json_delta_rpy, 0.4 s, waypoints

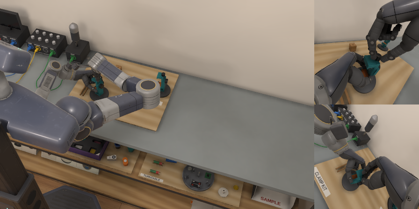R 535 -65 964, -1 1 -100, 89 46 0, 10, tips 15 34 124, 24 57 126, 6 61 126, -10 43 56, -22 41 51. L 539 -58 882, -26 -75 -61, -95 32 0, 28, tips 16 -26 124, 24 -68 125, 6 -70 125, -10 -43 56, -22 -42 50. Base. Camera -529 -680 2255, 60 17 -78, 31 -95 3

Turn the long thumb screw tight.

{"right": {"position": {"x": 0.6, "y": -2.2, "z": -0.2}, "rotation": {"roll": -0.2, "pitch": 0.0, "yaw": -43.4}, "grip": 0.00, "thumb": {"thumb_x": 1.8, "thumb_y": 13.4, "thumb_z": -5.1}, "index": {"index_x": -2.1, "index_y": -8.3, "index_z": -2.9}, "middle": {"middle_x": -0.2, "middle_y": -8.8, "middle_z": -3.8}, "ring": {"ring_x": -0.1, "ring_y": 0.6, "ring_z": -0.3}, "little": {"little_x": 0.7, "little_y": -0.9, "little_z": 0.7}}, "left": {"position": {"x": 0.4, "y": 1.2, "z": -1.0}, "rotation": {"roll": 0.2, "pitch": 0.0, "yaw": 0.1}, "grip": 0.13, "thumb": {"thumb_x": -1.1, "thumb_y": -20.0, "thumb_z": -6.0}, "index": {"index_x": -1.5, "index_y": 10.8, "index_z": -2.9}, "middle": {"middle_x": -0.3, "middle_y": 9.9, "middle_z": -3.7}, "ring": {"ring_x": -0.1, "ring_y": -0.2, "ring_z": -0.1}, "little": {"little_x": 1.1, "little_y": 1.7, "little_z": 1.6}}, "base": {"forward": -0.2, "left": 0.4, "turn_left": 0.0}}
